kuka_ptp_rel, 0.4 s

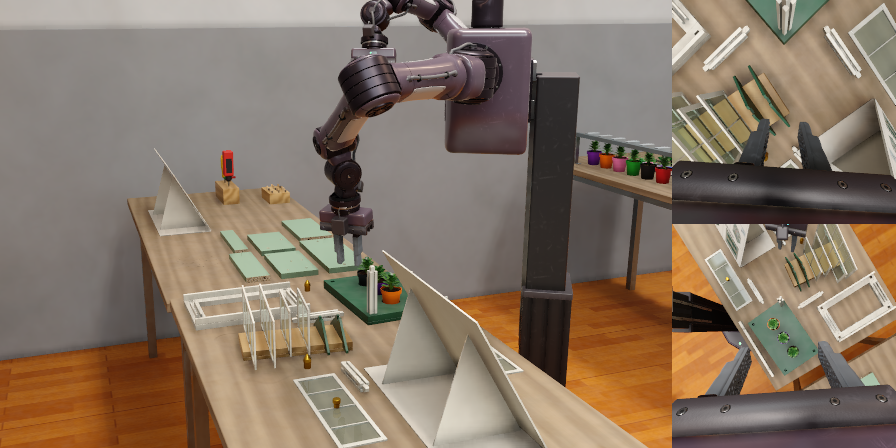R joints 133 54 -95 131 -73 43 84, 334 -95 543, -3 33 -94, 100 10 0, 74. L joints 94 62 -124 125 -56 -10 45, 329 207 211, -3 -15 -99, -98 21 0, 31. Torso joints 921. Base. Camera -29 1832 732, 22 -94 -26, -97 -23 -1

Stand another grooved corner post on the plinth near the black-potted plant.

R: PTP_REL {A1 -0.09, A2 0.06, A3 -0.04, A4 0.13, A5 0.09, A6 -0.14, A7 0.05}
L: PTP_REL {A1 -7.45, A2 -4.08, A3 1.64, A4 -3.99, A5 -4.55, A6 -10.52, A7 14.42}
SET_torso({t1 1.0})
